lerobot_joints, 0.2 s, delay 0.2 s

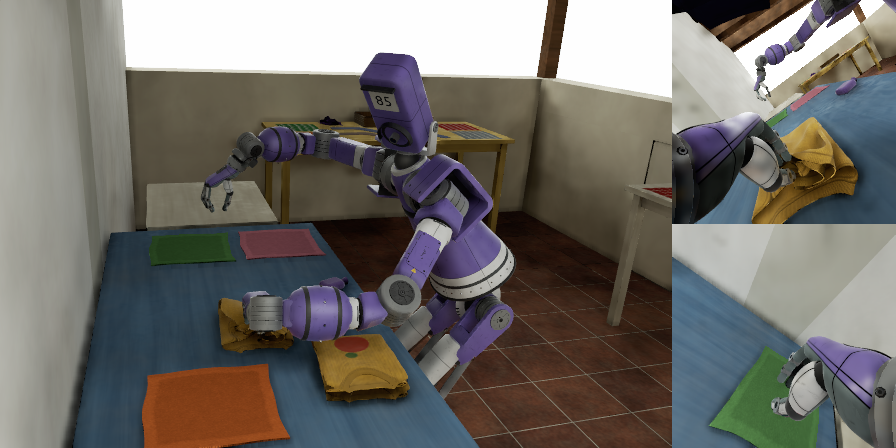R joints 126 70 -92 96 -106 61 -149, 583 -362 968, 0 0 -100, 100 -1 0, 24, tips 15 28 124, 21 66 126, 4 66 125, -13 67 122. L joints 75 41 -30 62 113 -90 -85, 541 214 850, 0 -45 -89, 0 89 -45, 13, tips 15 -33 124, 21 -61 125, 4 -62 125, -13 -62 122. Torso joints 370. Base. Camera 746 1501 1560, -27 -91 -32, -96 27 5
{"right_j1.pos": 126.5, "right_j2.pos": 70.3, "right_j3.pos": -91.7, "right_j4.pos": 96.5, "right_j5.pos": -105.6, "right_j6.pos": 60.8, "right_j7.pos": -149.2, "right_grip.pos": 25, "right_thumb_x.pos": 15.0, "right_thumb_y.pos": 27.6, "right_thumb_z.pos": 124.1, "right_index_x.pos": 21.1, "right_index_y.pos": 66.2, "right_index_z.pos": 125.5, "right_middle_x.pos": 4.2, "right_middle_y.pos": 66.3, "right_middle_z.pos": 125.5, "right_ring_x.pos": -12.7, "right_ring_y.pos": 67.2, "right_ring_z.pos": 121.9, "left_j1.pos": 75.0, "left_j2.pos": 40.5, "left_j3.pos": -30.1, "left_j4.pos": 62.5, "left_j5.pos": 112.9, "left_j6.pos": -90.1, "left_j7.pos": -85.3, "left_grip.pos": 13, "left_thumb_x.pos": 15.1, "left_thumb_y.pos": -33.5, "left_thumb_z.pos": 124.2, "left_index_x.pos": 20.9, "left_index_y.pos": -61.1, "left_index_z.pos": 125.2, "left_middle_x.pos": 3.8, "left_middle_y.pos": -61.6, "left_middle_z.pos": 125.5, "left_ring_x.pos": -12.7, "left_ring_y.pos": -61.6, "left_ring_z.pos": 121.6, "t1.pos": 369.9, "forward.pos": 0.0, "left.pos": 0.0, "turn_left.pos": 0.0}

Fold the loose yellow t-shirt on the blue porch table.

{"right_j1.pos": 126.5, "right_j2.pos": 70.3, "right_j3.pos": -91.7, "right_j4.pos": 96.5, "right_j5.pos": -105.6, "right_j6.pos": 60.8, "right_j7.pos": -149.2, "right_grip.pos": 25, "right_thumb_x.pos": 15.4, "right_thumb_y.pos": 27.3, "right_thumb_z.pos": 123.8, "right_index_x.pos": 21.1, "right_index_y.pos": 66.0, "right_index_z.pos": 125.0, "right_middle_x.pos": 4.2, "right_middle_y.pos": 66.4, "right_middle_z.pos": 125.5, "right_ring_x.pos": -12.6, "right_ring_y.pos": 67.2, "right_ring_z.pos": 121.9, "left_j1.pos": 75.7, "left_j2.pos": 41.8, "left_j3.pos": -31.7, "left_j4.pos": 65.7, "left_j5.pos": 109.8, "left_j6.pos": -89.2, "left_j7.pos": -82.5, "left_grip.pos": 25, "left_thumb_x.pos": 15.0, "left_thumb_y.pos": -26.9, "left_thumb_z.pos": 124.4, "left_index_x.pos": 20.8, "left_index_y.pos": -66.9, "left_index_z.pos": 125.3, "left_middle_x.pos": 3.8, "left_middle_y.pos": -66.4, "left_middle_z.pos": 125.6, "left_ring_x.pos": -12.7, "left_ring_y.pos": -67.3, "left_ring_z.pos": 121.6, "t1.pos": 369.9, "forward.pos": 0.0, "left.pos": 0.0, "turn_left.pos": 0.0}
